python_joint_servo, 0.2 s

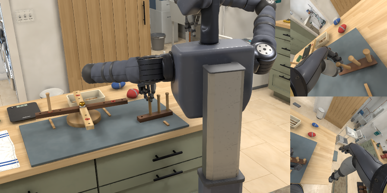R joints 120 27 -80 108 -94 98 -100, 466 -45 1353, 0 0 -100, 100 0 0, 96, tips 15 -12 123, 21 106 124, 4 106 125, -13 107 122, -28 104 102. L joints 73 47 -91 130 37 -98 105, 454 176 1027, -1 0 -100, -92 -40 1, 7, tips 15 -33 124, 24 -54 125, 6 -56 125, -10 -40 61, -21 -39 55. Torso joints 813. Base. Camera -1292 456 1771, 91 -13 -38, -16 -99 -5
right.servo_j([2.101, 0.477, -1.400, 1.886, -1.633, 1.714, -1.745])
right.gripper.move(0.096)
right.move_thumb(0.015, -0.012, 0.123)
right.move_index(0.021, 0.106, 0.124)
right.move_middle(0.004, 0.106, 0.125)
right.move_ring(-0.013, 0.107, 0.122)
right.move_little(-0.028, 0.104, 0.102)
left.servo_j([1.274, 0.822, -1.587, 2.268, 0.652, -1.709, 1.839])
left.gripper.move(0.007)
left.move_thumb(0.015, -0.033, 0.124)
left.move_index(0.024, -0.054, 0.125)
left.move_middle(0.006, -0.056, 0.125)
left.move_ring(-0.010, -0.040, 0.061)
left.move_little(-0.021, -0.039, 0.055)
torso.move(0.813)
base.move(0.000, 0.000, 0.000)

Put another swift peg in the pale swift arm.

right.servo_j([2.101, 0.478, -1.400, 1.887, -1.632, 1.714, -1.745])
left.servo_j([1.299, 0.824, -1.557, 2.283, 0.694, -1.735, 1.826])
left.gripper.move(0.000)
left.move_thumb(0.015, -0.042, 0.122)
left.move_index(0.023, -0.048, 0.123)
left.move_middle(0.006, -0.052, 0.123)
left.move_ring(-0.010, -0.040, 0.058)
left.move_little(-0.021, -0.039, 0.053)
